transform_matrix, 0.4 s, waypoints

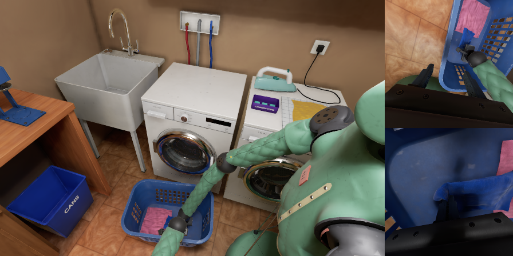R 591 -116 31, 1 -3 -100, 96 27 0, 3. L 544 60 389, 4 -20 -98, 27 -94 20, 71. Camera 365 422 1549, 26 -69 -68, -93 -38 3
right matrix: -0.271 0.963 0.007 0.591 0.962 0.271 -0.027 -0.116 -0.028 -0.001 -1.000 0.031; gripper: 0.003
left matrix: 0.963 0.267 0.038 0.544 0.269 -0.943 -0.195 0.060 -0.016 0.198 -0.980 0.389; gripper: 0.071

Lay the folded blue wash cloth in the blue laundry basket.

right matrix: -0.268 0.963 0.005 0.583 0.963 0.268 -0.028 -0.119 -0.028 -0.002 -1.000 0.027; gripper: 0.000
